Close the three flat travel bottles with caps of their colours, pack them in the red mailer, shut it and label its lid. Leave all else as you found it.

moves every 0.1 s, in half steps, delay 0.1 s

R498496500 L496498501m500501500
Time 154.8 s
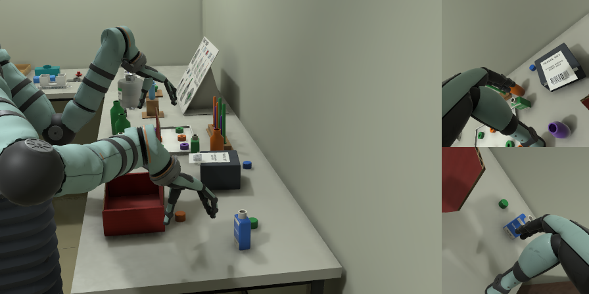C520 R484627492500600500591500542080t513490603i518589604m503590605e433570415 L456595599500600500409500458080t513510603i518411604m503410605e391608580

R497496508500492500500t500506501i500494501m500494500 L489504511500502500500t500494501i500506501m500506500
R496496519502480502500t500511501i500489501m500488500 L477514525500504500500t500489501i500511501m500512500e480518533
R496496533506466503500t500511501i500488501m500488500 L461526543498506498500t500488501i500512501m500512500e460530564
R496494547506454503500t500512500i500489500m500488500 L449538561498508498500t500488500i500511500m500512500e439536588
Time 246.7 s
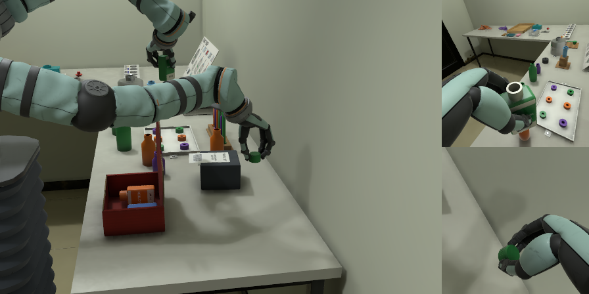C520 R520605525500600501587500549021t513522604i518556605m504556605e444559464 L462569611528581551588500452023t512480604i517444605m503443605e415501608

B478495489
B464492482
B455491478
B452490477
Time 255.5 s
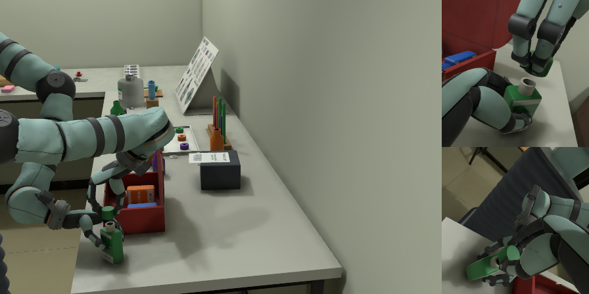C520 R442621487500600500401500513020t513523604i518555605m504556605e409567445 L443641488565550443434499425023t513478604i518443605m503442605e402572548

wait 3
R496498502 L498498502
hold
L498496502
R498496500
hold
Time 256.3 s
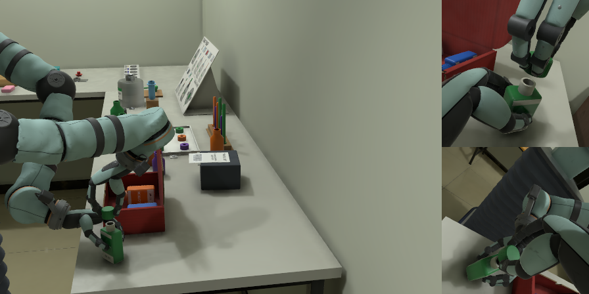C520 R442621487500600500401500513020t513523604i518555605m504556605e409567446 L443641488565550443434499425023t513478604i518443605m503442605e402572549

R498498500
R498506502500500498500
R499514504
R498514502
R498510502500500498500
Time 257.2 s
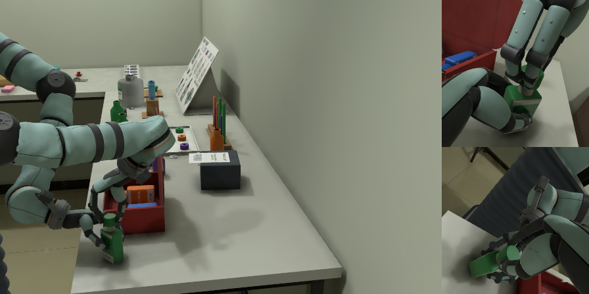C520 R443626488501600500401501513020t513523604i518555605m504556605e408569449 L443641488565550443434499425023t513478604i518443605m503442605e402572549

R498504500500522500500
R498498500500544500500
R496498499500568500500
R494498499502588500500t503510497i499493498 Lt502490498i499508498m501504499
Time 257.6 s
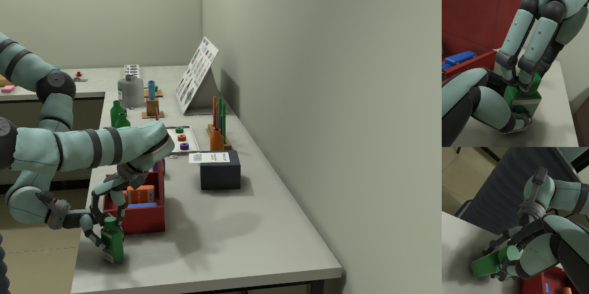C520 R443628488501600499407501537020t512523604i518555605m504556605e406573441 L443641488565550443434499425023t513478604i518443605m503441605e402572549

R496498499502598500500
R496498501502600500500e452550423
R496498502502598500500
R496498502502598500500
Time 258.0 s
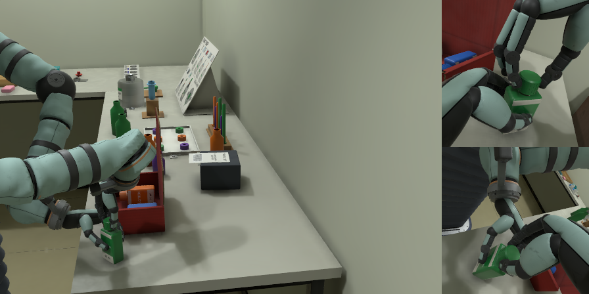C520 R442628488501600499448501585020t513523604i517555605m504556605e399580427 L443641488565550443434499425023t513479604i518443605m504442605e402572549

R496498502502600500500
R496498502502600500500e445538463
R499498504502598498500
R499498504502598498500e450544502
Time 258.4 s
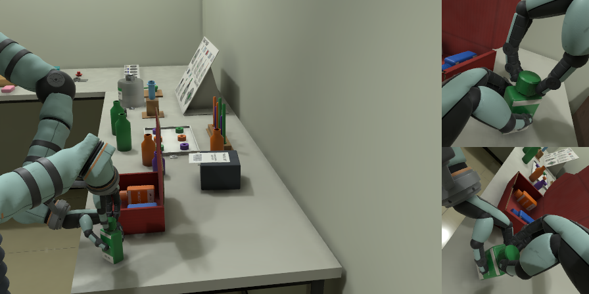C520 R442628488500600499530501595020t513523604i517555605m504556605e385590415 L443641488565550443434499425024t513479604i518443605m504442605e402572549

R499498504502600500500
R499498504502600500500
R499498504502600498500e451554575
R499498504500600498500e457548592
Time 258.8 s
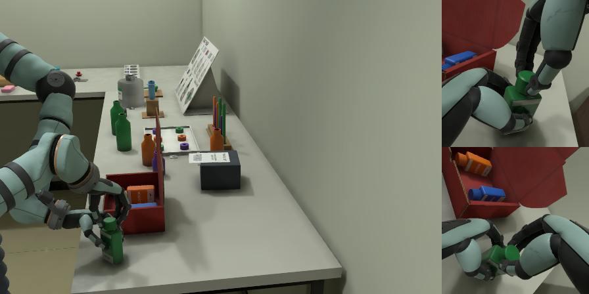C520 R442628489500600501582500557020t513523604i517555605m504556605e377598420 L443641488565550443434499425023t513479604i518443605m504442605e402572549

R499498504498600500500e486522580
R498498502498596500500e512500565
R500498502500578498500e519494552
R500498502500556498500t501508499i500495499m500498500e510498547
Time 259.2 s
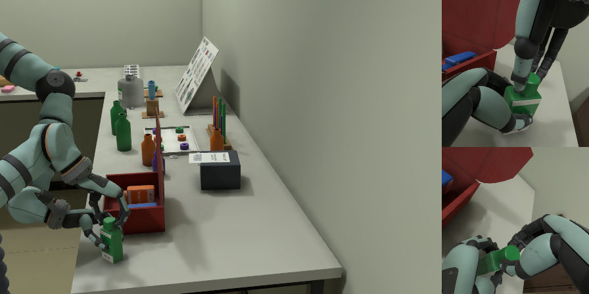C520 R443628489500600502598500479020t513523604i517555605m504556605e374604438 L443641488565550443434499425023t513479604i518443605m504442605e402572549

R498496502498532500500t500503500i500498500m500499500
Rt500499500i500501500m500501500
Ri500501500
Rt501498500i500502500m500502500
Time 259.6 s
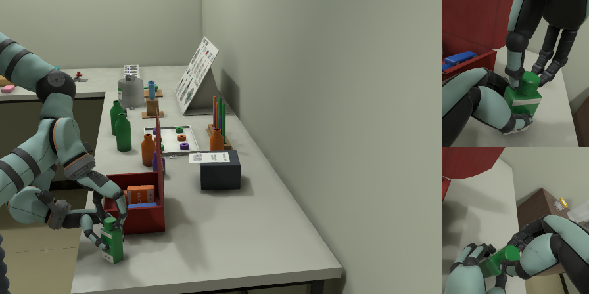C520 R443628489501600501592500460023t512521605i518556605m504557605e374604443 L443641488565550443434499425023t513479604i518443605m504442605e402572549

Rt501498500i500503500m500503500 L498498500
Rt501497500i500503500m500504500
Rm500502500
Rt500498500i500502500
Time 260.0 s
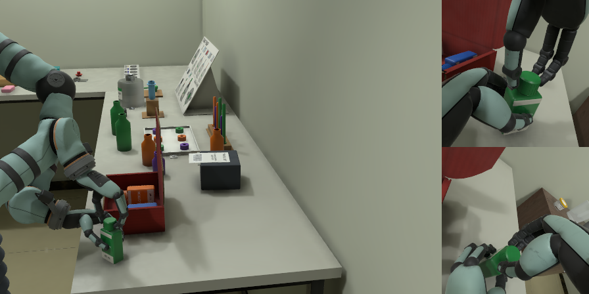C520 R443628489501600501592500460028t513519605i518559605m504561605e374604443 L443641488565550443434499425023t513479604i518443605m504442605e402572549

Ri500502500
Rt499499500m500501500
hold
hold
R498496500
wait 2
R498498498500478498500 Lt502486497i500509498m500504499
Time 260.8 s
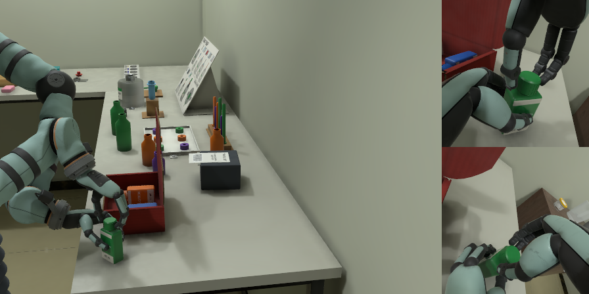C520 R443628489501600501592500460032t513517604i518561605m504562605e374604443 L443641488565550443434499425023t513479604i518443605m504442605e402572549

R499498496500454498500 Lt502480494i499513496m500506498
R500498498500430500500e534468405
R498500500498410502500 Lt502479494i499514496m500507498
R498498498498402502500
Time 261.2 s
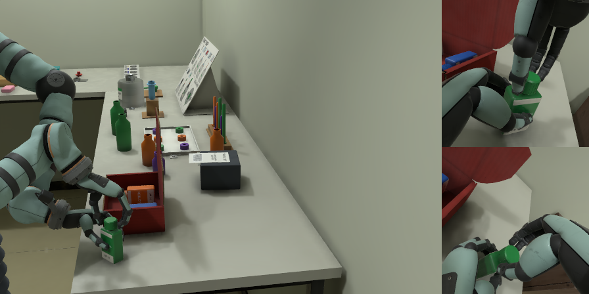C520 R443628489501600500600499500032t513517604i518561605m504562605e378601430 L443641488565550443434499425022t514478604i517443605m504442605e402572549

R496496501500400500500
R496496501502402500500
R498496500500400502500
R498496500500400502500
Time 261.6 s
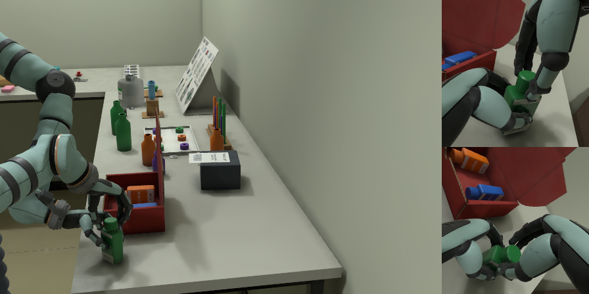C520 R442629489501600499566500576032t513517604i518561605m504562605e388584409 L443641488565550443434499425022t514478605i517443605m504442605e402572549

R500496500500402502500e542450499
R500496500500402502500
R498494502500400500500
R498494502500400500500
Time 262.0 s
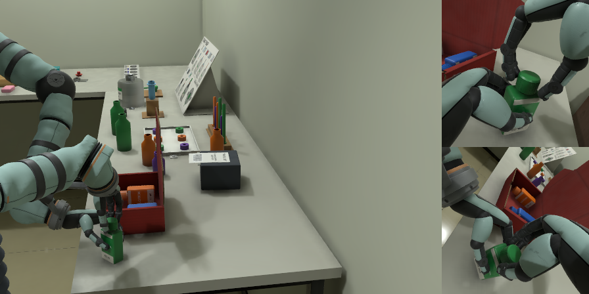C520 R443629489501600499496501600032t513517604i518561605m504562605e397576413 L443641488565550443434499425022t514478605i517443605m504442605e402572549

R496496502500400502500
R496496502500402502500 Lt501480493
R498496500498402500500
R498496500498400498500
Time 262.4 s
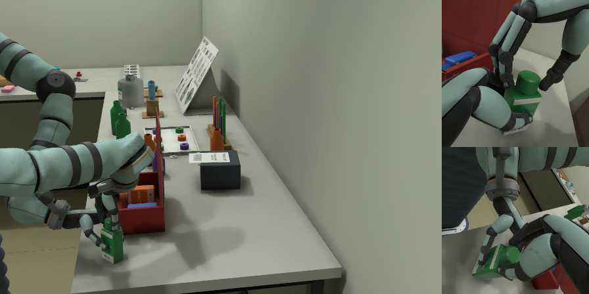C520 R442629488501600500428500570032t513517604i518561605m504562605e406571430 L443641488565550443434499425022t514478605i517443605m504443605e402572549

R498496500496404499500t500503500i500497500m499498500
R498494500496422501500t500505500i500495500m499496500
R496496501498444500500t500505500i500495500m500495500
R496496501498470498500t500502500i500495500m500495500
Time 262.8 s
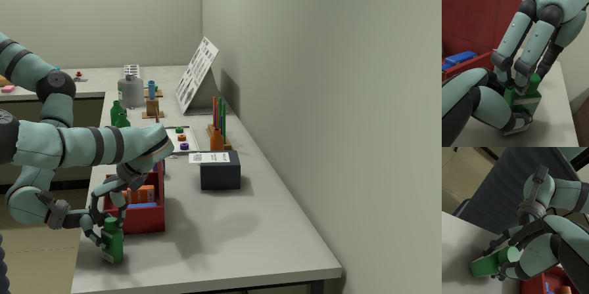C520 R443629488501600501401501517025t513520605i518557605m503558605e409566447 L443641488565550443434499425022t514478604i517443605m504443605e402572549

Rt500499500i500495500m500495500
Ri500495500m500495500
R498498500498504500500i500499500m500495500 Lt500480494i500515496
R496498501500522500500i500501500m500497500
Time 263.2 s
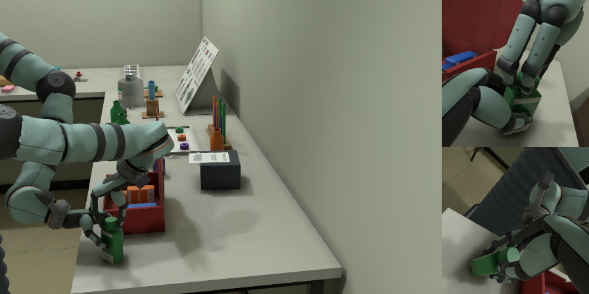C520 R443629488501600500401501514022t513518605i518554606m503553605e409566448 L443641488565550443434499425022t514477604i517442606m504442605e402572549

R496498501500544500500t500510498i500494498m500499499
R498498500500568500500t501518496i500489497m500497498
R498498500502588500500t502522494i499487496m500494497
R498498500502598500500i499487495
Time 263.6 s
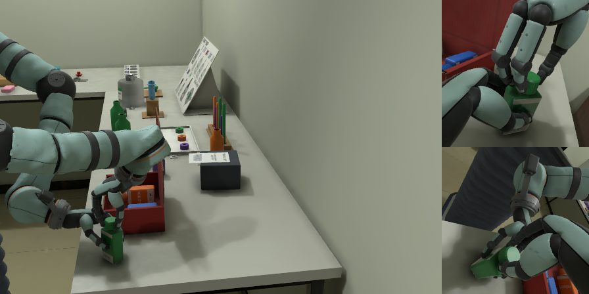C520 R442629489501600499415501552020t513521605i518552605m503554605e408569440 L443641488565550443434499425022t513478605i517443606m504442605e402572549

R498498500502598500500t502521493i499486495m501492497
R498498500502598500500
R498498502502598500500
R500498502502598500500
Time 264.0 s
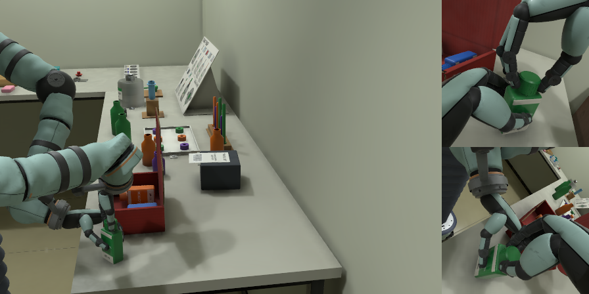C520 R442629489500600499483501599019t512521604i519552605m504554605e399575416 L443641488565550443434499425022t513478605i517443606m504442605e402572549

R500498502502598500500
R498498502502598498500
R498498502502598498500t504521494
R500498502504598499500e463552509
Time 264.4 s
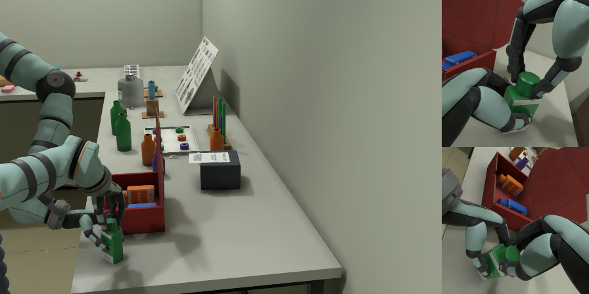C520 R443629489500600500555500583019t512521604i519552605m504554605e392579408 L443641488565550443434499425022t512478605i517443606m504442605e402572549

R500496502502600500500
R500496502500600500500
R502498502500600498500
R500498500500600498500
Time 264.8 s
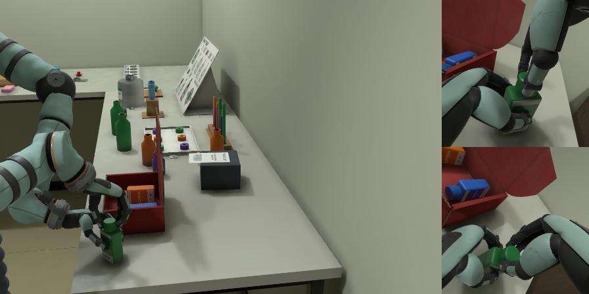C520 R443629489500600502597499523019t513521605i519552605m504554605e384593418 L443641488565550443434499425022t512478605i517443606m504442605e402572549

R498496500498596500500
R498496500498578500500
R498498500496558501500t503516496i499489497m500494498
R498498500496530501500t501505499i499496499m500498499
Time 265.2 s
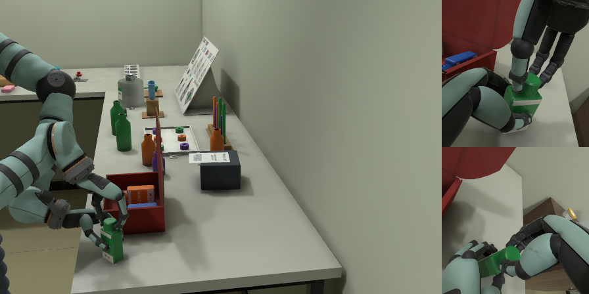C520 R443629489501600502593500464019t513521605i519552606m504554605e377602438 L443641488565550443434499425022t512478605i517443606m504442605e402572549

Rt500499500i500501500m500501500
R496496501498502500500t500499500
Rt500499500i500502500m500502500
Rt500498500i500502500m500502500
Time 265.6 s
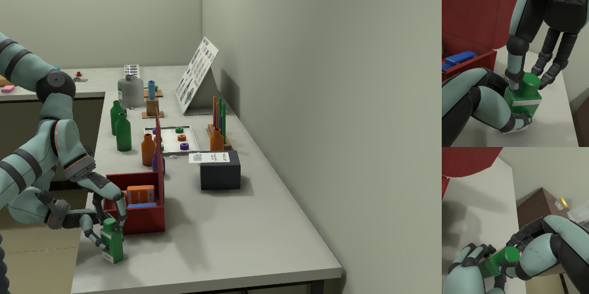C520 R443629489501600501591499460023t512519605i519555606m504556606e376603440 L443641488565550443434499425022t512478605i517443606m504442605e402572549

Rt500495499i500507499m500506499
Rt500496500i499508499m500505500
Rt500499500i499505500m500504500
Ri499502500
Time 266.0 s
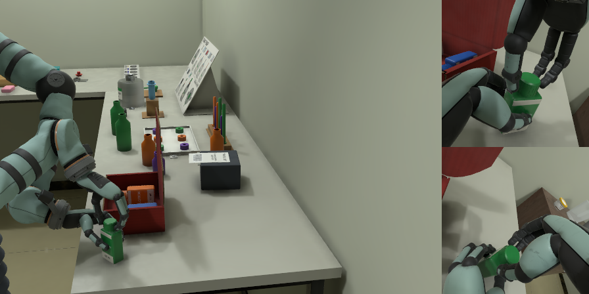C520 R443629489501600501592499460033t512515605i518562605m503561605e376603440 L443641488565550443434499425022t512478605i517443606m504442605e402572549

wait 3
Lt503480493m500507497
hold
hold
R498496500500478500500
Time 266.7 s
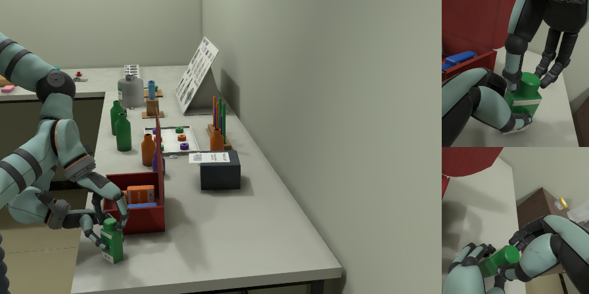C520 R443629489501600501592499460032t512516605i518562605m503562605e376603440 L443641488565550443434499425022t513478604i517443606m504443605e402572549

R498496500500454500500
R498496500500430498500e534462407
R498498502500410500500
R498498500500400502500
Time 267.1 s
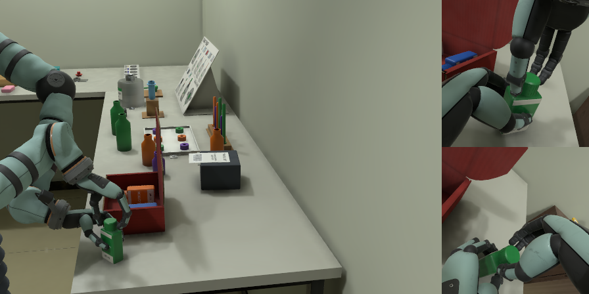C520 R443629489502600500600499491032t512516605i518562605m503562605e380599428 L443641488565550443434499425022t513478604i517443606m504443605e402572549

R496496501500400502500
R496496501500400500500
R498496500500398500500
R498496500500398502500
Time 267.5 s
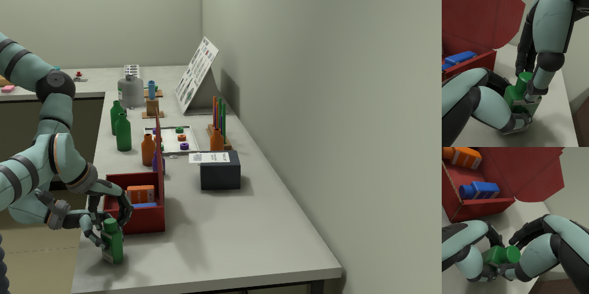C520 R443629489501600499578500562032t512516605i518562605m504562605e388585410 L443641488565550443434499425022t513478604i517443606m504443605e402572549

R498496500500400502500
R500494500502402502500e534474528
R500494502500400502500
R497494504500400500500
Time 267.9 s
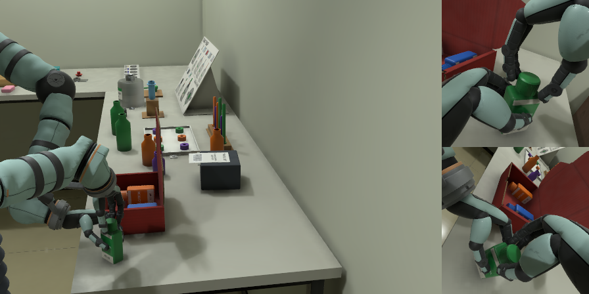C520 R443629488500600499504501600032t512516605i518562605m504562605e399573413 L443641488565550443434499425022t513478604i517443606m504443605e402572549

R496496502500400500500
R498496500498400500500
R498496500498404500500t500504500i500498500m500497500
R498496502498420500500t500506500i500495500m500495500
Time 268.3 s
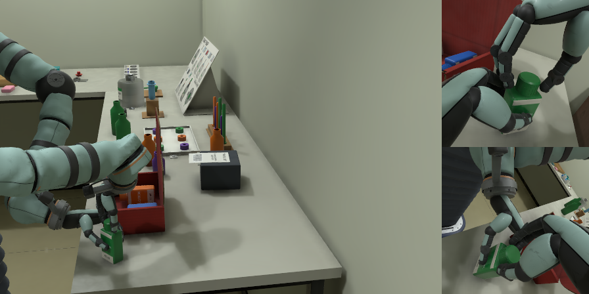C520 R443629488501600500441501580032t512516605i518562605m504562605e405571425 L443641488565550443434499425022t513478604i517443606m504443605e402572549

R496496502498444500500m500495500
R496496501498470498500t500503500i500495500m500495500
Rt500499500i500495500m500495500
Rt500499500i500495500m500495500
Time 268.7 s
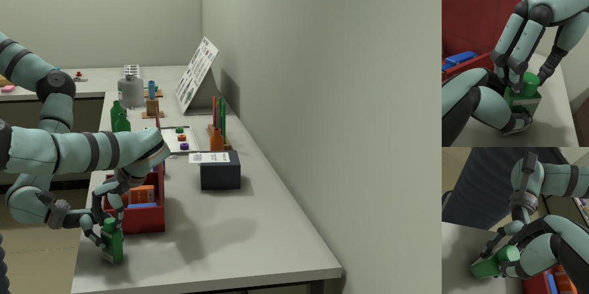C520 R443629489501600500411501546023t513520605i518556605m504556605e408568438 L443641488565550443434499425022t513478604i517443606m504443605e402572549

R498498500498504500500t500505499i500499500m500499500
R498498500500522500500t501515497i500496499m500498499
R498498500500544500500t501522494i500491497m500496498
R498498500500570500500t502522493i499488496m500494497
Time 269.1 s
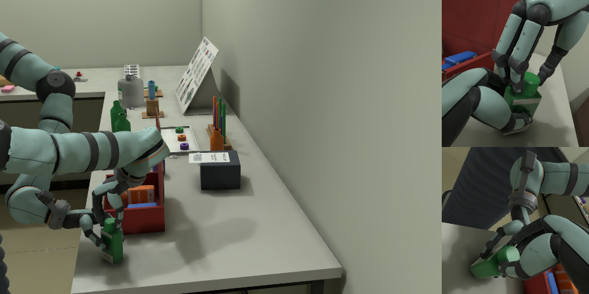C520 R443629489501600500418501557020t513522605i518555606m503554606e407569433 L443641488565550443434499425022t513478604i517443606m504443605e402572549

R498498500502590500500t502522493i499486495m500491497
R498498500502598500500
R498498500502598500500
R498498502502598500500m501492497e469502431
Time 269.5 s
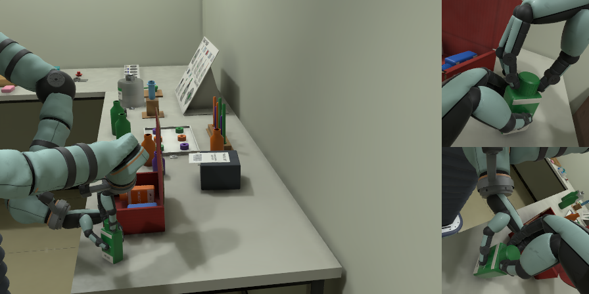C520 R443629489501600499463501593019t512523605i518554605m503554606e402572419 L443641488565550443434499425022t513478604i517443606m504443605e402572549

R499498504502600500500
R498498502502600500500e473510463
R498498502502598500500
R500498502502598500500
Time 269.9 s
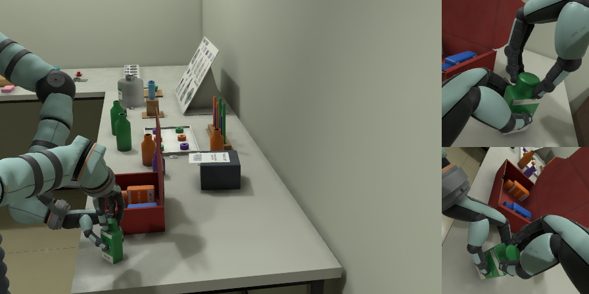C520 R443629489500600499537501593019t512522605i518554605m503554606e396573407 L443641488565550443434499425022t513478604i517443606m504443605e402572549

R500498502502600498500
R502496502500602498500
R502496502500602498500
R500498502500602498500
